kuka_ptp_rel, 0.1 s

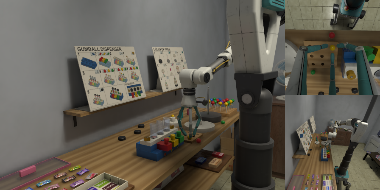R joints 66 48 -111 127 51 -71 19, 370 -146 839, 0 0 -100, 34 94 0, 35, tips 0 -24 200, 21 12 200, -20 12 199. Torso joints 501. Base. Camera -308 808 1235, 72 -68 -16, -69 -72 -4

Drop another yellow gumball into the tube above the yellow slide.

PTP_REL {A1 -0.33, A2 -0.13, A3 -0.06, A4 -0.39, A5 -0.30, A6 0.23, A7 -0.04}
GRIP(28.5)
SET_thumb({thumb_x 0.0, thumb_y 5.4, thumb_z -0.2})
SET_index({index_x -4.8, index_y -2.7, index_z 0.0})
SET_middle({middle_x 3.6, middle_y -2.1, middle_z 0.0})
